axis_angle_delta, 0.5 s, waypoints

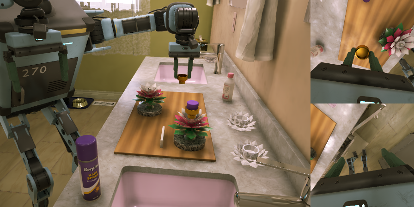R 470 -167 220, 0 0 -100, 0 -100 0, 110. L 538 334 146, 0 1 -100, -72 -70 -1, 40. Base. Camera 1077 -404 426, -62 67 -41, 73 68 2

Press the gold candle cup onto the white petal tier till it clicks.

right position: 0.0 0.0 0.0
left position: -5.2 -9.8 2.2; rotation: -0.72 0.69 -0.10 0.2; gripper: 3.0
base: 0.0 0.0 0.0
